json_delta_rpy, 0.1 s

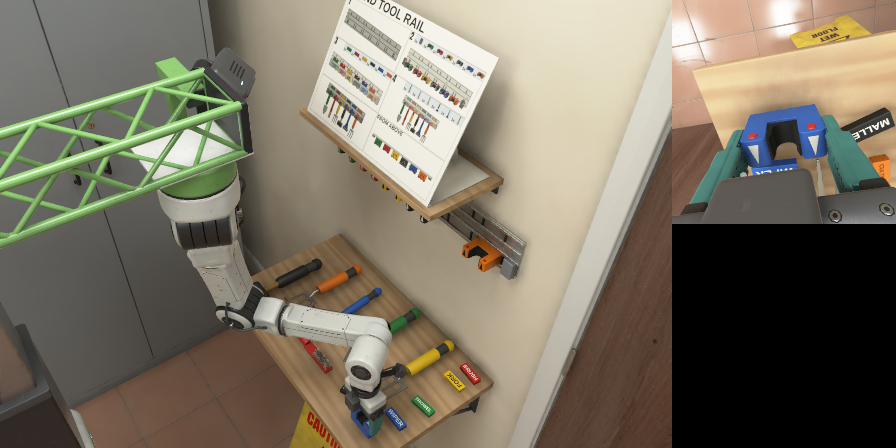R 539 -237 58, 0 -1 -100, -3 100 -1, 69. Base. Camera 54 -841 1375, 41 61 -68, 83 -56 0

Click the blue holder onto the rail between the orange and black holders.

{"arm": {"position": {"x": 4.3, "y": 2.1, "z": 19.8}, "rotation": {"roll": 0.3, "pitch": -3.6, "yaw": 0.0}, "grip": 0.63}}
